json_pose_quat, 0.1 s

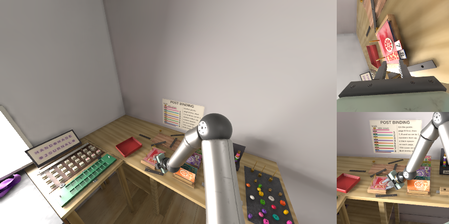R 572 157 65, 65 43 -62, -52 -34 -78, 34. Base. Camera 24 139 736, 88 -11 -46, -12 -99 0
{"arm": {"position": [0.572, 0.157, 0.065], "rotation": [0.383, -0.793, 0.428, -0.204], "gripper": 0.034}, "base": [0.000, 0.000, 0.000]}

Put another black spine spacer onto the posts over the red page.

{"arm": {"position": [0.565, 0.152, 0.074], "rotation": [0.329, -0.810, 0.454, -0.174]}}
